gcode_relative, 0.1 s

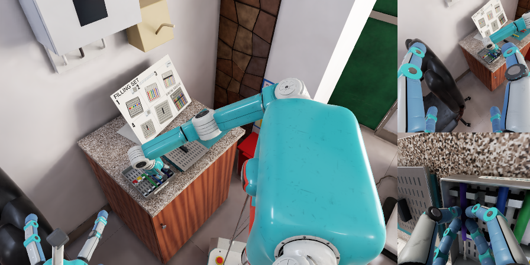R 497 -201 789, -24 -38 -89, 94 14 -31, 13, tips 0 -13 123, 13 0 123, 0 13 123, -13 0 123. L 442 330 1340, 47 -71 -52, -62 -69 38, 126, tips 0 73 123, 73 0 123, 0 -73 123, -73 0 123. Base. Camera 202 442 1792, 13 -66 -74, -98 -21 1

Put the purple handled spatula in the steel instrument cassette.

G4 P0
